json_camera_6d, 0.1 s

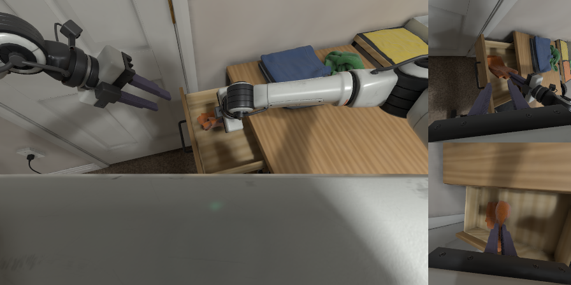R 29 -95 622, -12 2 99, 23 97 1, 8. L -154 -118 450, 50 8 86, 79 -45 -42, 45. Base. Head 0 63. Camera 1322, 0 -45 -89
{"right": {"position": [0.029, -0.095, 0.622], "rotation": [0.966, -0.227, 0.122, 0.228, 0.974, 0.007], "gripper": 0.008}, "left": {"position": [-0.154, -0.118, 0.450], "rotation": [-0.354, -0.889, 0.292, 0.790, -0.451, -0.415], "gripper": 0.045}, "base": [0.000, 0.000, 0.000], "head": [-0.001, 1.099]}

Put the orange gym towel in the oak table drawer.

{"right": {"position": [0.033, -0.079, 0.626], "rotation": [0.966, -0.227, 0.122, 0.228, 0.974, 0.007], "gripper": 0.005}, "left": {"position": [-0.154, -0.118, 0.450], "rotation": [-0.354, -0.889, 0.292, 0.790, -0.451, -0.415], "gripper": 0.045}, "base": [0.000, 0.000, 0.000], "head": [-0.001, 1.098]}
